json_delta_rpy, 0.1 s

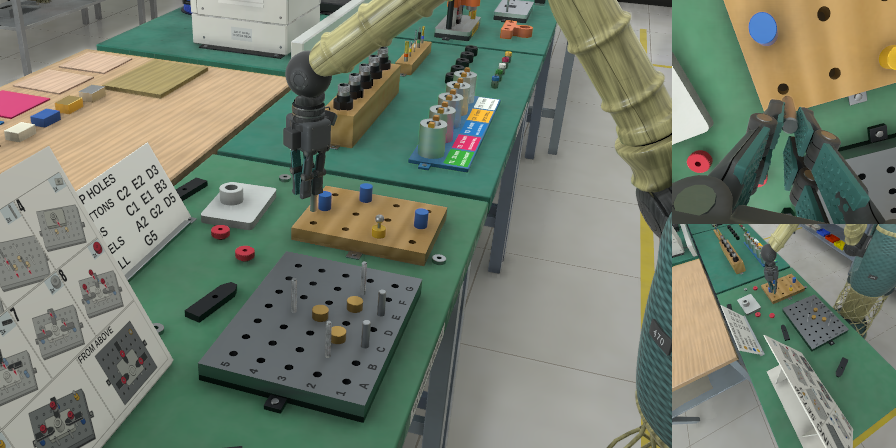R 691 -518 124, 0 1 -100, -50 86 1, 12. Base. Camera 842 889 815, -13 -87 -48, -99 13 3

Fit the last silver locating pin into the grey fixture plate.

{"arm": {"position": {"x": 1.9, "y": 8.1, "z": 6.6}, "rotation": {"roll": 0.0, "pitch": 0.4, "yaw": -0.5}, "grip": 0.07}}
